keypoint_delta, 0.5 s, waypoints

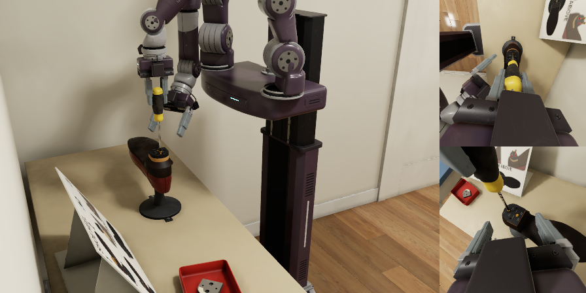R -171 521 1330, -31 72 -63, -90 0 44, 94. L -186 406 1279, 0 100 -1, -94 -1 -33, 33. Base. Camera 795, 0 40 92, 100 1 0

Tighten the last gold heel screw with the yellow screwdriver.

R500500500 L502503498537500533465499469 B500500500
